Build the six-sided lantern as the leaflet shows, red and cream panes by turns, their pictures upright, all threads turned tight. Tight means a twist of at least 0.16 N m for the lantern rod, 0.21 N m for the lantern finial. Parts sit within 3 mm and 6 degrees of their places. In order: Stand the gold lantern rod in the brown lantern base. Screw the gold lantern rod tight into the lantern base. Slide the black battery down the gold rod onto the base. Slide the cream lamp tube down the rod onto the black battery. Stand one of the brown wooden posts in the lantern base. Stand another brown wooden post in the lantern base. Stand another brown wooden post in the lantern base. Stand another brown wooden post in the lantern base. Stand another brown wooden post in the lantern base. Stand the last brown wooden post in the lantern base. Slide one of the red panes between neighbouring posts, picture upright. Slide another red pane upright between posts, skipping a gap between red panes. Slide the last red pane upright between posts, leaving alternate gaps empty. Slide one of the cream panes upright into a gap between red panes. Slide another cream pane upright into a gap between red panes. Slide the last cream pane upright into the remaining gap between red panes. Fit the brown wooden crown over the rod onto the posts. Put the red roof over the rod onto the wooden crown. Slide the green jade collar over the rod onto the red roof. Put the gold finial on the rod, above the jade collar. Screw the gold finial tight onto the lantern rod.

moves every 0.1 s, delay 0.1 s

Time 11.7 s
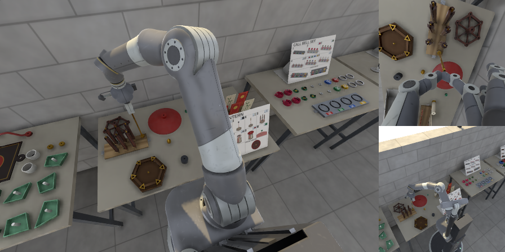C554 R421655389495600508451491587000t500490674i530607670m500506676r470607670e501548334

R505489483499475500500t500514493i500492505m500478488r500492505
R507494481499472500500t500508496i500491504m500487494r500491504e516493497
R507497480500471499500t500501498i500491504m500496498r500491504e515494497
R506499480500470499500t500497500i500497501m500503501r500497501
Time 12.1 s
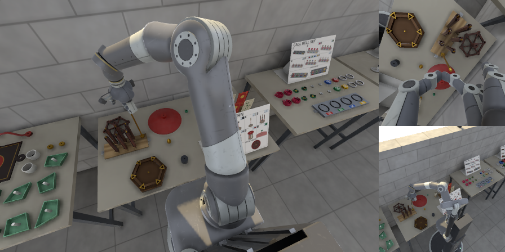C554 R424650382493600506422491562000t500489674i530598676m500507676r470598676e507544331

R506500479500470500500t500497500i500502498m500503501r500502499
R507501479500470500500i500508495r500508495
R507500480500470500500t500499501i500531480m500501502r500531480
R506500480499471500500
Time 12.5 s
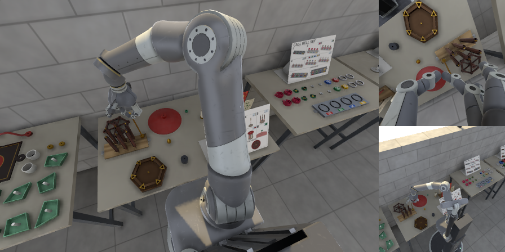C554 R427649373491600503402491520000t500486674i530596676m500509677r470596676e513541328

R507501479499470499500t500500501m500499501
R507501480500470499500t500502501m500498500
R506501480500470500500e512500502
R506501479500470500500t500503500m500498500
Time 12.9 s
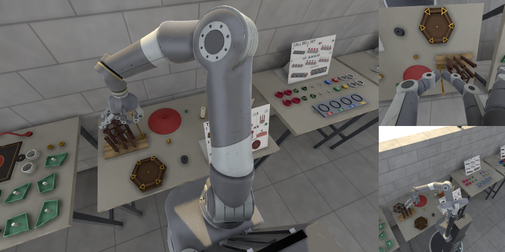C554 R430650363491600499404491473000t500486676i530624657m500509678r470624657e518540327

R507501480500471500500t500502500m500500499
R506500480499471500500t500509496i500498502m500485493r500497503
R505500483499475500500t500518491i500494505m500471484r500493506
R503501492500487500500t500519490i500493506m500469483
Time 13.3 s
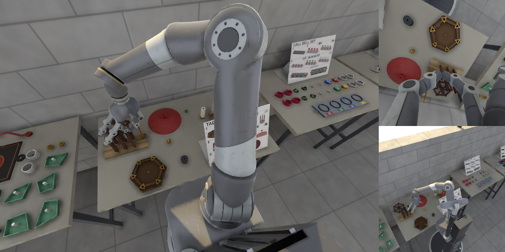C554 R433650354492600496427491433000t500488676i530625657m500508678r470624657e523539328

R501500498t500512494i500492506m500480490r500492506
Rt500506497i500492506m500489495r500492506
R500500500500500500500t500499499i500492506m500498499r500492506
Rt500499499i500492505m500500499r500492505
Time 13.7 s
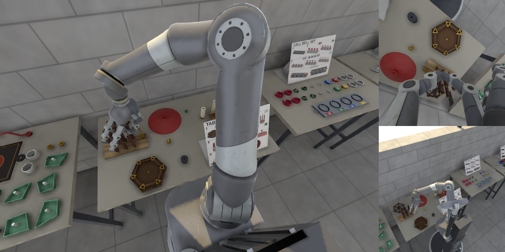C554 R433650352493600495435491425000t500489675i530615665m500506677r470615665e524539327

R499500502t500499499i500493505r500494504
R497499511i500497502r500497501
R494498521500499500500i500499501m500499500r500499500
R490496533t500496501i500504497m500504501r500505497
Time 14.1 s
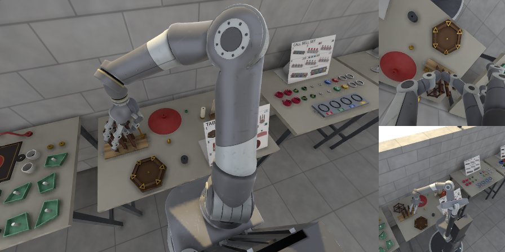C554 R433650354492600495435491424000t500486675i530608670m500507677r470607670e523540329

R487495541499498499500t500489501i500511492m500514502r500513492
R486495547t500486501i500516487m500518501r500515489
R485497549500498499500i500513489r500512490
R486501547i500508493
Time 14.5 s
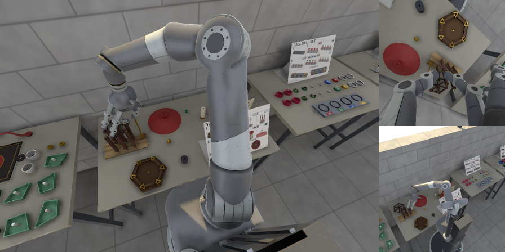C554 R427648371494600493437491423016t500478676i530617664m500518678r470617663e518548338

R487506542501499500500t500498500
R490511532501499500500
R493515520501499500500
R497515510501499500500m500499500
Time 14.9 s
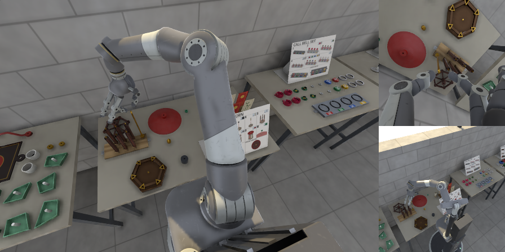C554 R422650389495600493439491421030t500472676i530625657m500526678r470624657e509559347

R499512504t500501500e500508506
R500508501
R500504500
R500502499
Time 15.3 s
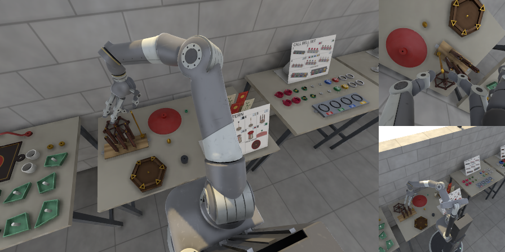C554 R421656392495600493439491421029t500473676i530625657m500525678r470624657e508563350

hold
hold
hold
R500501500
R499509499
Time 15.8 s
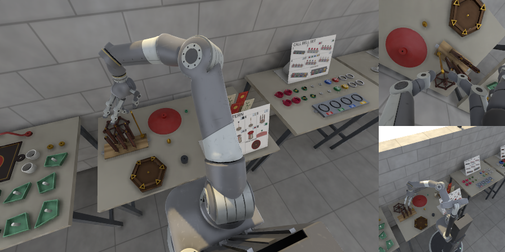C554 R421656392495600493439492421028t500473676i530625657m500525678r470624657e508563350

R498519498
R498525498
R499526499
R500521500
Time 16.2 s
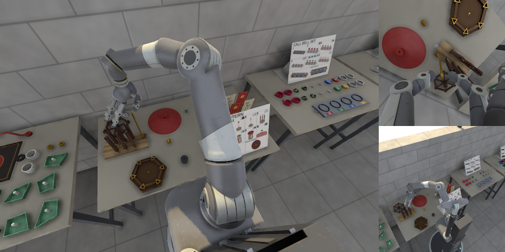C554 R420663391495600493439492421028t500473676i530625657m500525678r470624657e507565352

R500515500t500504500m500496500
R500509500t500505500m500495500
R500506499m500495500
Rt500505500m500495500
